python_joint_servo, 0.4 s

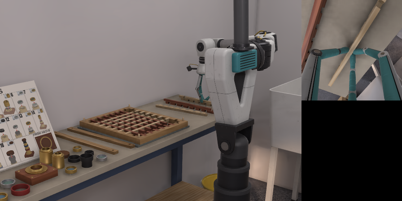R joints 93 72 -98 65 -87 82 -97, 547 -577 24, 0 0 -100, 0 -100 0, 8, tips 0 -14 199, 5 6 198, -6 6 198. Torso joints 307. Base. Camera -865 1458 689, 64 -72 -26, -75 -66 0
arm.servo_j([1.631, 1.254, -1.718, 1.128, -1.515, 1.425, -1.701])
arm.gripper.move(0.008)
arm.move_thumb(0.000, -0.014, 0.199)
arm.move_index(0.005, 0.006, 0.198)
arm.move_middle(-0.006, 0.006, 0.198)
torso.move(0.307)
base.move(0.000, 0.000, 0.000)

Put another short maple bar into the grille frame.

arm.servo_j([1.665, 1.260, -1.704, 1.137, -1.527, 1.472, -1.698])
arm.gripper.move(0.000)
arm.move_thumb(0.000, -0.003, 0.195)
arm.move_index(-0.003, -0.002, 0.194)
arm.move_middle(0.002, -0.002, 0.194)
